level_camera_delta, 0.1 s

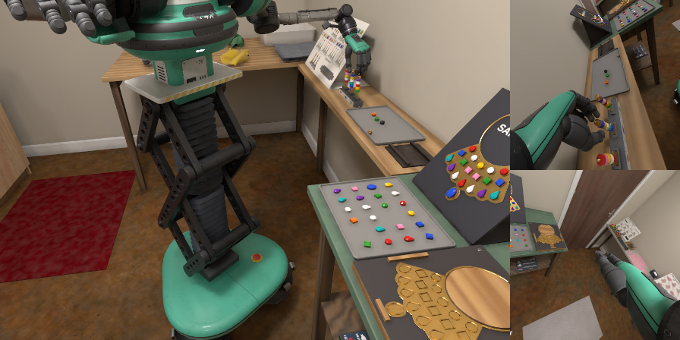R -226 71 418, 0 100 0, 70 0 -72, 30, tips 55 104 74, 27 143 97, 5 153 102, -18 145 97, -40 123 85. L 375 417 1331, 0 100 0, -49 0 87, 25, tips 15 -27 124, 21 -67 126, 4 -66 125, -13 -66 122, -28 -66 110. Base. Camera 1334, -2 55 84, 100 4 0

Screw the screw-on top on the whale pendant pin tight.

R500500500500500500499i500500500m500500499r500500500l500500500 L499500500500463500488t501493500i500506500m500505500r500507500l500507500 B500500500
